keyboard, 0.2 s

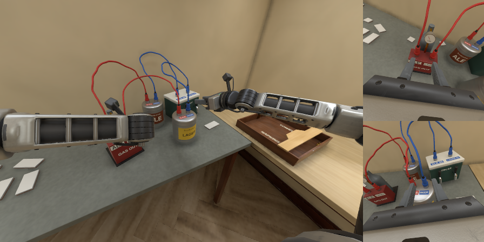R 92 246 534, -59 33 73, 78 0 63, 42. L -218 286 363, -59 52 62, 72 -1 69, 42. Base. Camera 518, 0 56 83, 100 0 0

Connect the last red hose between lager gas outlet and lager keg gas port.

R> d17 r9 w3 L> a2 r9 s18
